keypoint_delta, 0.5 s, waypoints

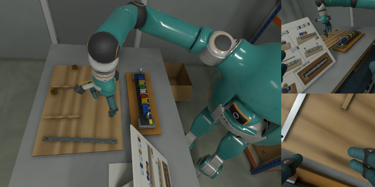R -50 495 340, -1 100 3, -59 -3 81, 70, tips 0 -49 145, 12 37 139, -12 40 142. L 387 370 24, -79 20 58, 61 28 74, 126, tips 0 75 145, 12 -74 147, -12 -74 147. Base. Camera 1439, 12 78 62, 99 -15 0

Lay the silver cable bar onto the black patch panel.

R439533409452498510552503477t500520485i500485492m500484489 L500500500500501500500501500 B500500500
